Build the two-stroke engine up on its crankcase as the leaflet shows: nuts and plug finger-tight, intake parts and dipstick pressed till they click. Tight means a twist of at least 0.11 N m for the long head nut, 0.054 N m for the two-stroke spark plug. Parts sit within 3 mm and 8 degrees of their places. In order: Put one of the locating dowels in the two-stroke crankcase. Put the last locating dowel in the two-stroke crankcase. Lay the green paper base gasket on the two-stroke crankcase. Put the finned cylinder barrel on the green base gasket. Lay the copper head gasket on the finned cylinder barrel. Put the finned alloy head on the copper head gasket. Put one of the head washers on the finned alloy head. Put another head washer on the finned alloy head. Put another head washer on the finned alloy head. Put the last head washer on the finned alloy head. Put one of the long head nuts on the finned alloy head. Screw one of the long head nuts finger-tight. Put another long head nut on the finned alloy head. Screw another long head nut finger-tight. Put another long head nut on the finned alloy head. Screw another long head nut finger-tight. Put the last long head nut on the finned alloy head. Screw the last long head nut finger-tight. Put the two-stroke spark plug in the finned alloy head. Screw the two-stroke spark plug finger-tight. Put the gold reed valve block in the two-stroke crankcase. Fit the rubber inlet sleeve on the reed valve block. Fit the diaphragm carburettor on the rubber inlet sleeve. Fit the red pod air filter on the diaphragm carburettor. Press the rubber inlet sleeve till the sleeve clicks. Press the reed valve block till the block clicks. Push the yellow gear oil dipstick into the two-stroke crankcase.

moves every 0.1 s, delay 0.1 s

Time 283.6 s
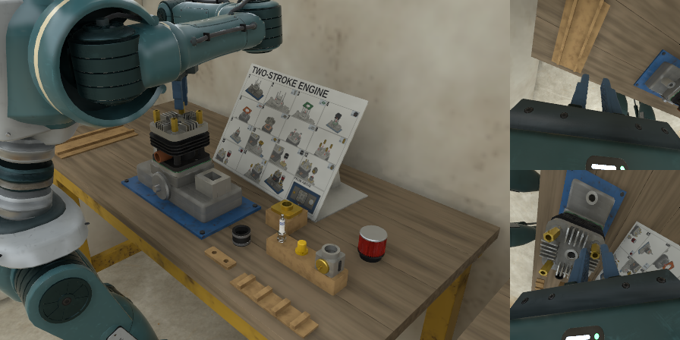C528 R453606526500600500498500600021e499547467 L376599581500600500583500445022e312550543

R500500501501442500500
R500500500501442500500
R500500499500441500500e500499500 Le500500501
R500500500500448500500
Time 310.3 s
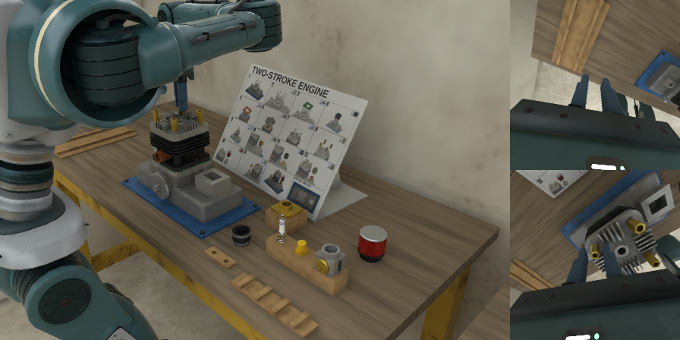C528 R453607526500600500536500407021e499546467 L376599581500600500583500445022e312550543

hold
hold
R500491500e500492500
R501482499500499500500e501487498 Le500500499
R505476494500496500500
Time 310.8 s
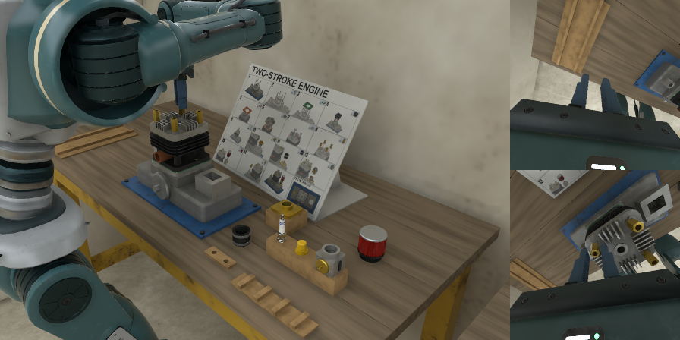C528 R453603526500600500536500407021e499543467 L376599581500600500583500445022e312550543

R510476486500492500500
R520482475500486500500
R529492463500480500507
R535501456500477500500
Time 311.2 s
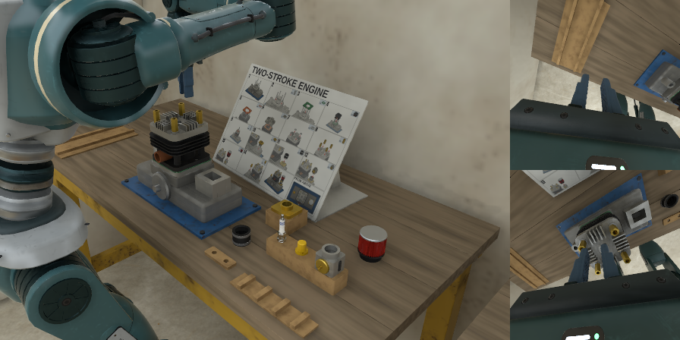C528 R461596515500600500554500416027e508540457 L376599581500600500583499445022e312550543

R535508454499475500500e532504454
R535513455499475500500e528507452
R535516455499475500500e525507448
R536519454499475500500
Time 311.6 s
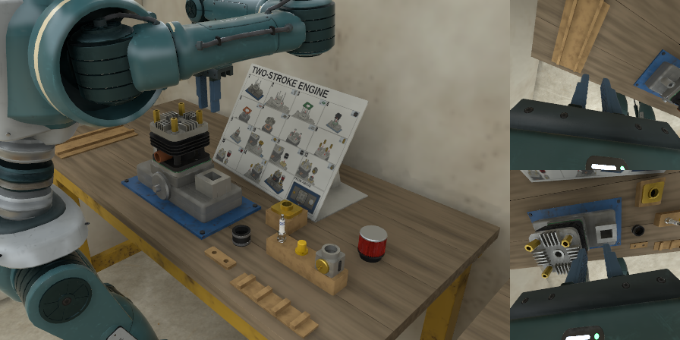C528 R476601496500600500581500441028e521543436 L376599581500600500583499445022e312550543

R535519455499475500500
R534521456500476500500
R534524456500476500500
R534525456499476500500
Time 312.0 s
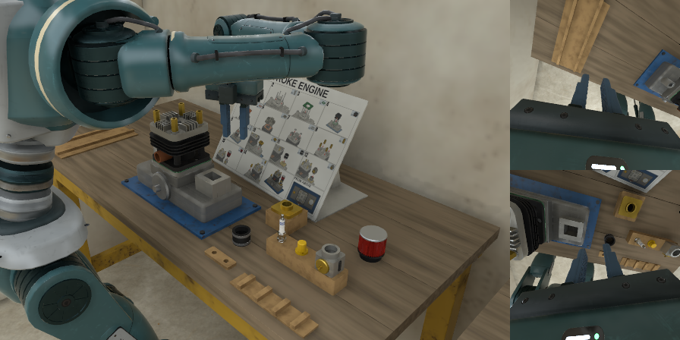C528 R493611474499600500598501478028e526548411 L376599581500600500583499445022e312551543

R533526458499477499500e497507448
R532528459500477499500e493505449
R531529461500478500500
R527530465499481500500
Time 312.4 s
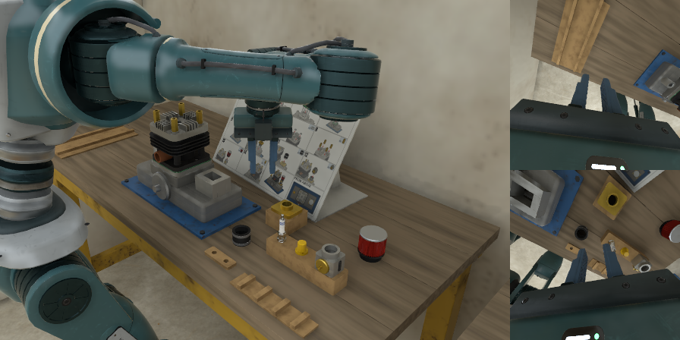C528 R505622459500600500600500507028e524551388 L376599581500600500583500445022e312550543

R521528473499485499500
R514524482500490499500
R507516491500495500500
R503508497
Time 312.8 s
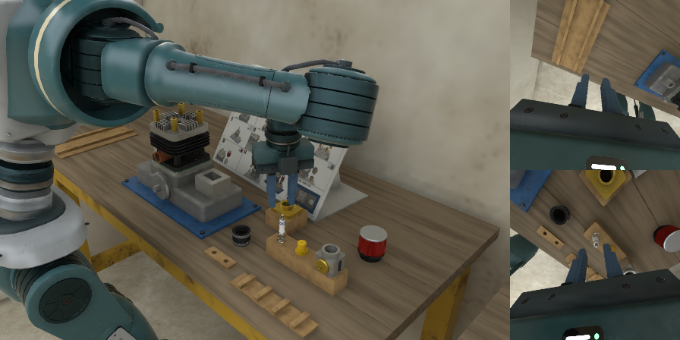C528 R511632450500600500597500523028e521554380 L376599581500600500583500445022e312550543

R501503500
hold
hold
hold
R499508500500501500500
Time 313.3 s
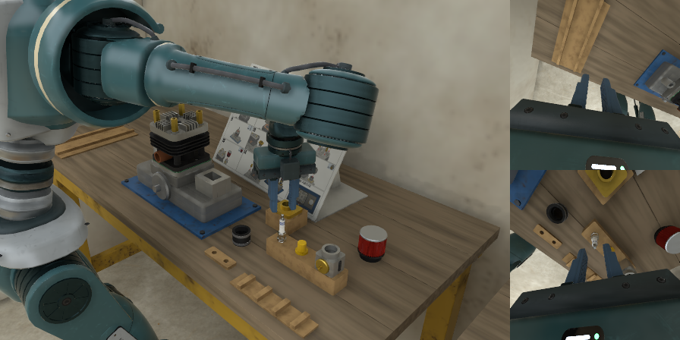C528 R511633450500600499597500523028e521554380 L376599581500600500583500445022e312550543

R499517500
R499524500501501500500
R500527500
R500527499
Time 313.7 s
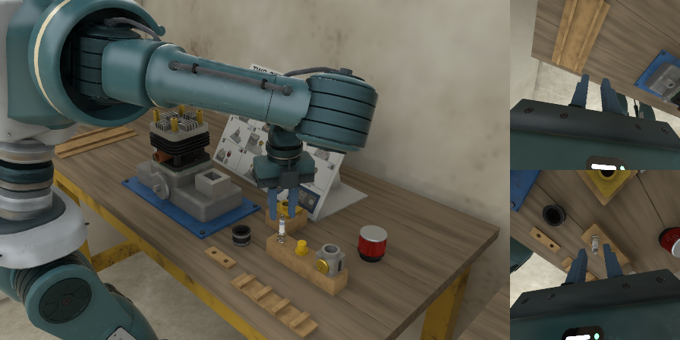C528 R511640450500600500598500522028e521558382 L376599581500600500583500445022e312550543

R500523500e502506509
R500515500
R500507500
hold
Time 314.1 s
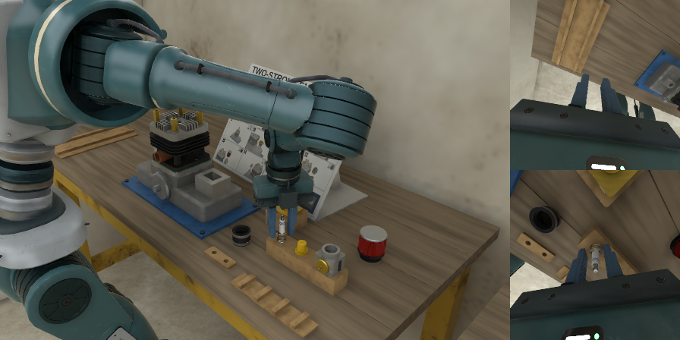C528 R511649450500600500598500522028e522560385 L376599581500600500583500445022e312550543

hold
R500500500500500500472
hold
hold
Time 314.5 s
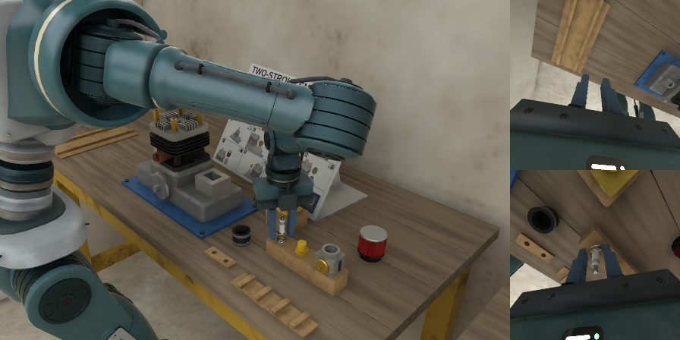C528 R511649450500600500598500522018e522560385 L376599581500600500583500445022e312550543

hold
hold
hold
R500490500
R500479501500499500500
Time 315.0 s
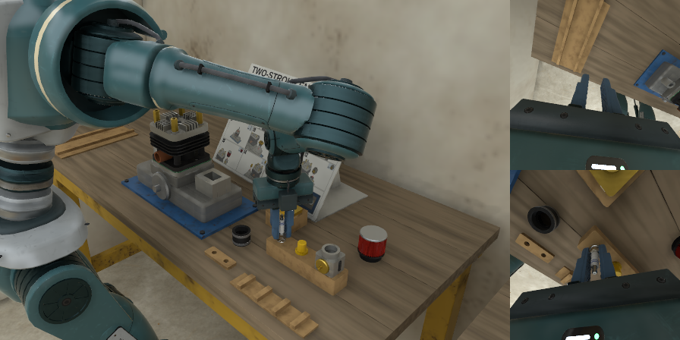C528 R511648450500600500598500522015e522559384 L376599581500600500583500445022e312550543

R498469503500496499500
R494464507499491500500
R485460516499480500500
R477458524500468500500
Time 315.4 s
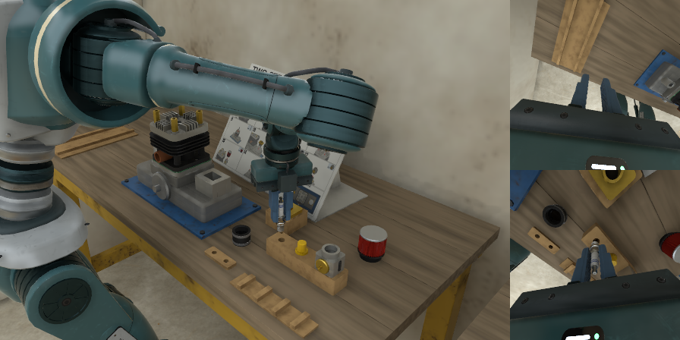C528 R509635452500600500595500532015e522555384 L376599581500600500583500445022e312550543

R473460528500462500500e509485530
R473464528500461500500
R472467528500461500500
R472468529500461501500
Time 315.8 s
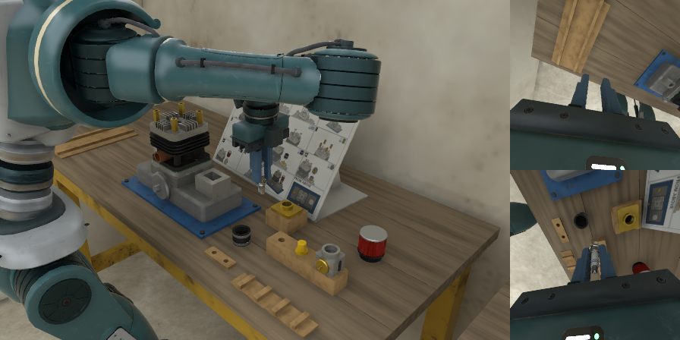C528 R498618464501600500563499577015e526549398 L376599581500600500583500445022e312551543

R471470530500461501500
R472472529500461500500e499484543
R472473529500461500500e497483542
R472474529500461500500e494486542
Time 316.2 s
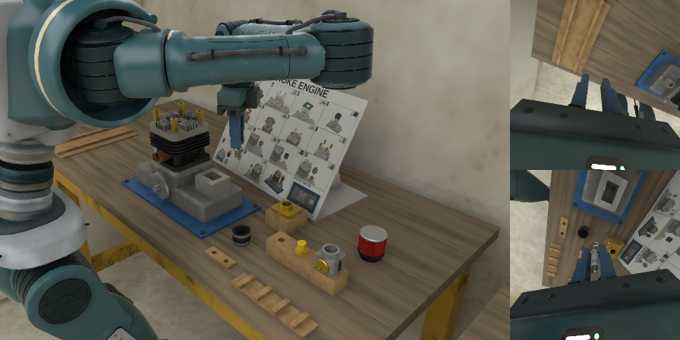C528 R486605477501600500509500600015e526542417 L376599581500600500583500445022e312550543

R472477529500460500500e491488542
R472479529501461501500
R472480529501460501500
R472482528501461500500
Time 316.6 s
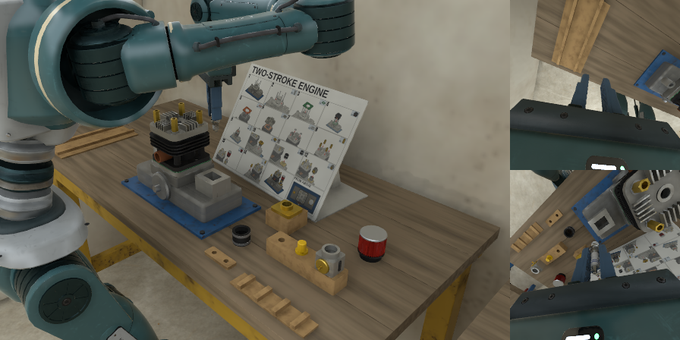C528 R474595489500600500452500588015e521538434 L376599581500600500583500445022e312550543

R472485528500461500500
R472488529500461500500e481495536
R472494529500461500500e479497535
R474500527501463500500e480503531
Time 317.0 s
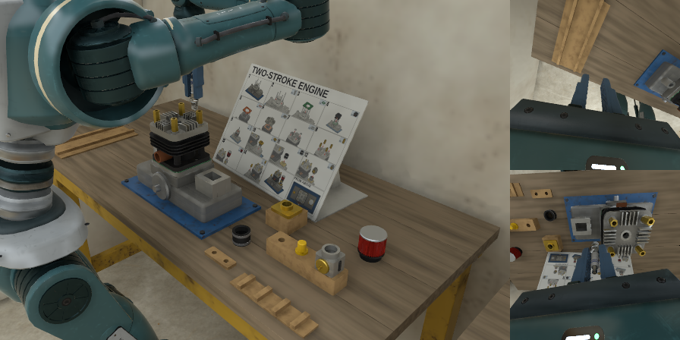C528 R462589502500600500412500547015e512536450 L376599581500600500583500445022e312550543

R478512523501468501500e483508525
R483521517501475501500e487513519
R490522510501485500500
R496517504
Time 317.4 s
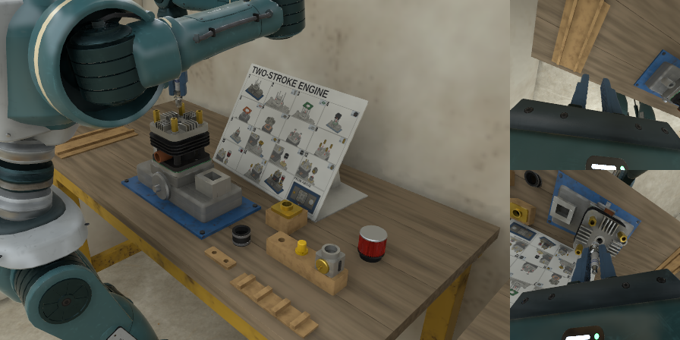C528 R453596511500600500400500504015e507540459 L376599581500600500583500445022e312550543

R499510501500499500500
hold
hold
hold
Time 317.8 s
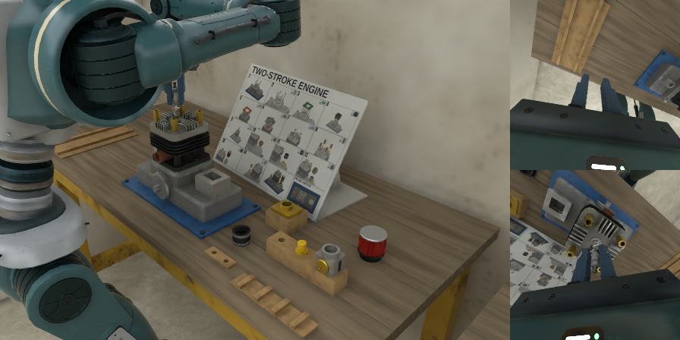C528 R453599511500600500400500503015e506542460 L376599581500600500583500445022e312550543

hold
R501504503
R501508507500500499500
R500509505
R500507502
R500510500
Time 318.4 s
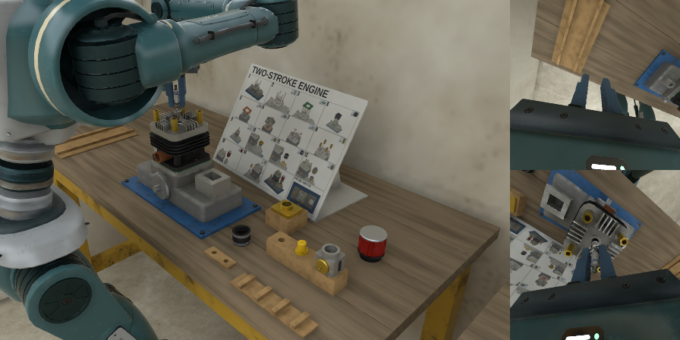C528 R453602513501600500400501503015e505544461 L376599581500600500583500445022e312550543

R500513500
R500512500
R500509500
R500505500
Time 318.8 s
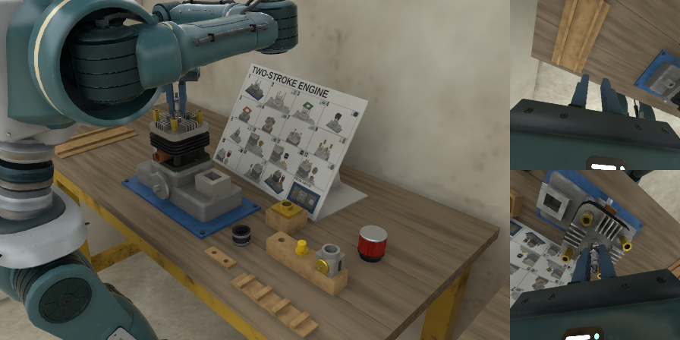C528 R453607513501600500400501503015e505546461 L376599581500600500583500445022e312550543

hold
R500501500
hold
R500501500500502500500
R500500500500512500500
R500500500500525500500
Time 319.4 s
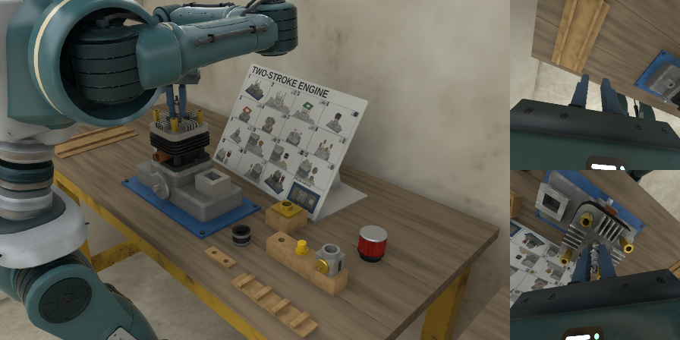C528 R453607513501600500401501510015e505547461 L376599581500600500583500445022e312550543

R500500500500541500500e499498501
R500500500500552500500
R500500500500557500500e499498501
R500500500499558500500
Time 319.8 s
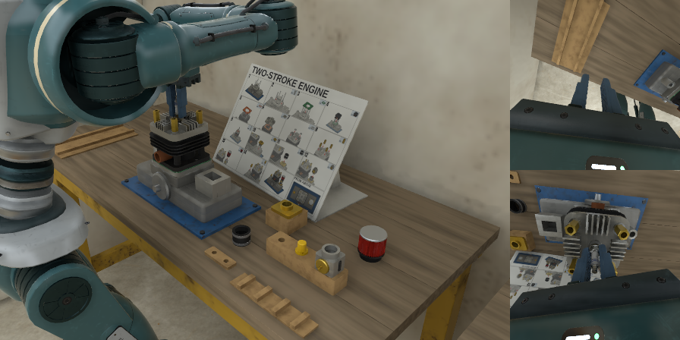C528 R453607513500600500424501565015e505546461 L376599581500600500583500445022e312550543

R500500500499558500500e499498501
R500500500499559499500 Le500504500
R500500500499559499500e500498500
R500500500500559500500
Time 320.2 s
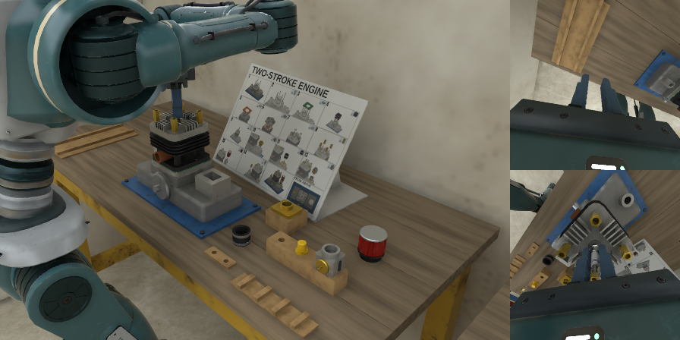C528 R453607513500600499500501600015e505546461 L376599581500600500583500445022e312550543

R500500500500559500500e500497500
R500500500499558500500 Le500503500
R500500500499559500500e500498500
R500500499499559500500
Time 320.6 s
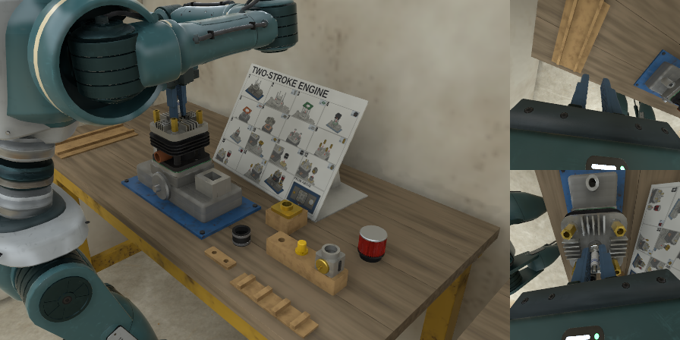C528 R453607513500600499577501564015e505545461 L376599581500600500583500445022e312550543

R500500499500558500500
R500500500499558500500e499495500
R500500500499559500500 Le500502500
R500500500500559499500
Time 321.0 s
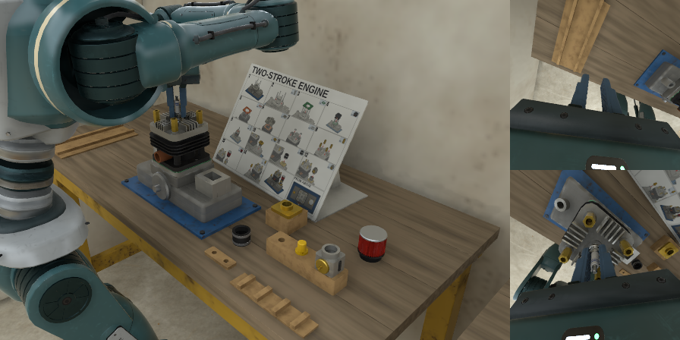C528 R453607513499600499599501483015e505543461 L376599581500600500583500445022e312551543

R500500500500559499500
R500500500500558500500
R500500500500559500500
R500500500500558500500
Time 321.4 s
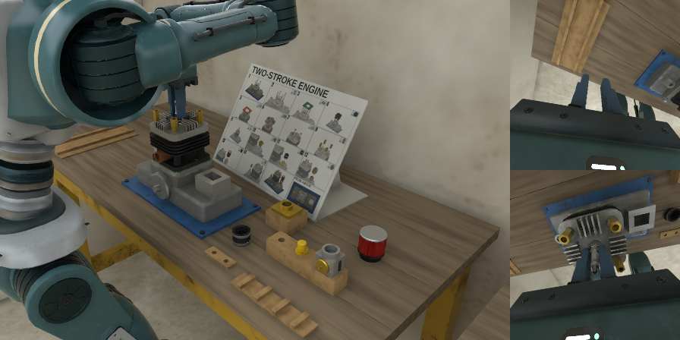C528 R453607513500600500551500414015e505543461 L376599581500600500583500445022e312550543

R500500500500559500500
R500500500500557500500e499495500
R500500500500547500500
R500500500500534500500
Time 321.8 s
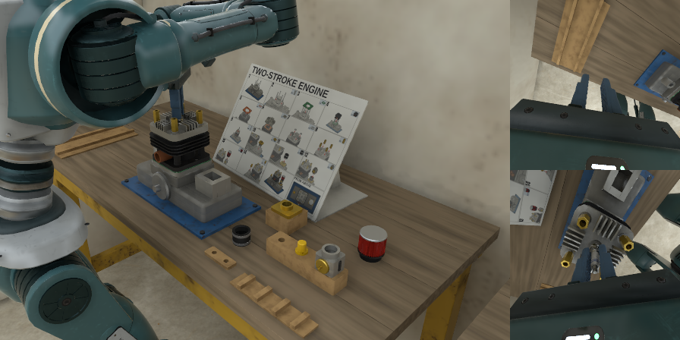C528 R453607513500600500469500405015e505541461 L376599581500600500583500445022e312551543

R500500500500518500500
hold
hold
R500500500500500500514
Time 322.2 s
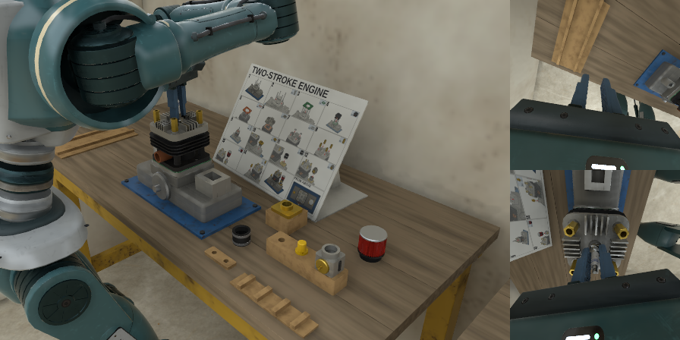C528 R453607513500600501448501414015e505541461 L376599581500600500583500445022e312551543

R500500500500500500509
hold
hold
hold
hold
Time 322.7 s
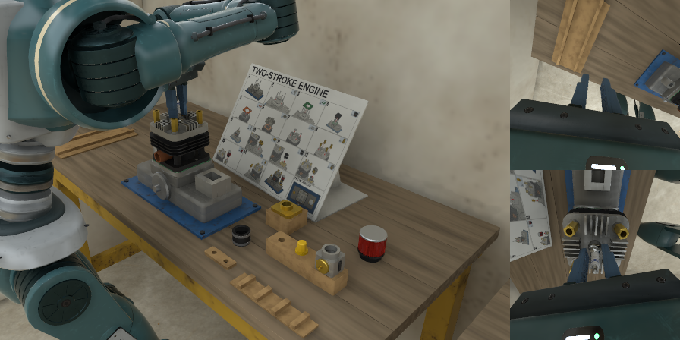C528 R453607513500600500448501414024e505541461 L376599581500600500583500445022e312551543

R500500500500498500500
R500500500499488500500
R500501500499475500500
R500501500500460500500
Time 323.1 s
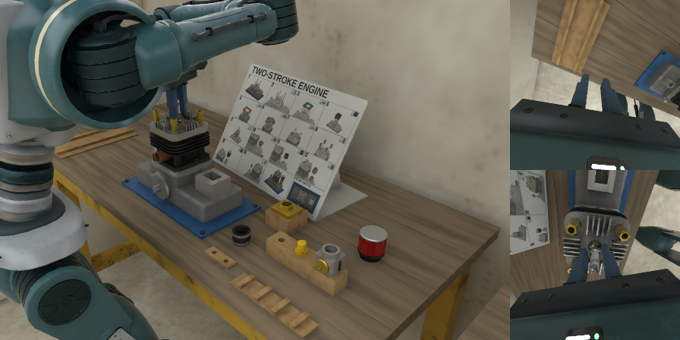C528 R453608513500600500465500406024e505542461 L376599581500600500583500445022e312551543

R500500500500448500500e500500500
R500500500500443500500
R500500500500442500500
R500500500500442500500
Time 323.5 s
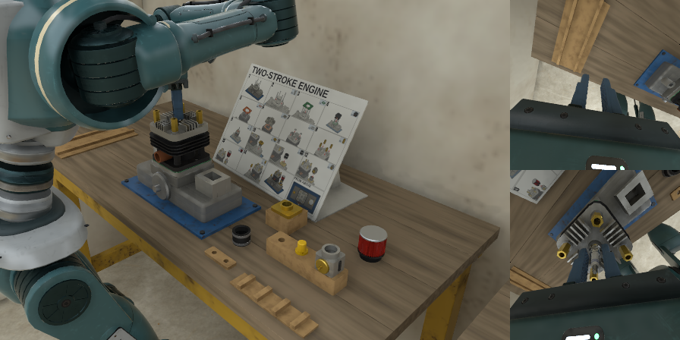C528 R453608513500600500543500410024e505543461 L376599581500600500583500445022e312551543

R500500500500440500500e500500500
R500500500500440501500
R500500500500441500500
R500500500500442500500
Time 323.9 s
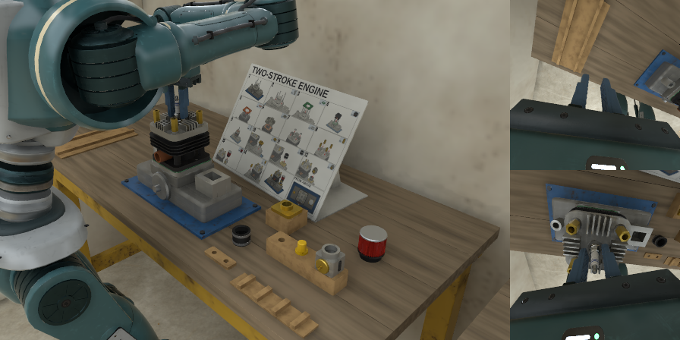C528 R453608513500600500597500476024e505544461 L376599581500600500583500445022e312551543

R499500500500442500500e499499501
R500500500500442500500
R500500500500441500500
R500500500500441500500
